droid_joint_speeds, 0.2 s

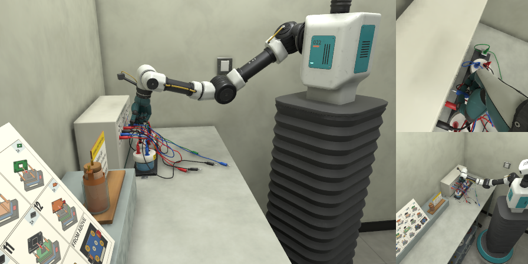R joints 42 26 62 8 -95 118, 572 -496 148, 52 25 -82, -45 -73 -51, 0, tips 17 36 107, 19 56 109, 7 45 62, -10 44 56, -23 42 51. Torso joints 452. Base. Camera 1017 562 512, -56 -76 -33, -80 59 0

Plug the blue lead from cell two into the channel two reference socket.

[0.04, -0.01, -0.06, -0.02, 0.03, -0.01, 1.00, 0.000, 0.000, 0.000, 0.000, 0.000, 0.000, 0.000, 0.000, 0.000, 0.000, 0.000, 0.000, 0.000, 0.000, 0.000, 0.000, 0.000, 0.000, 0.00]
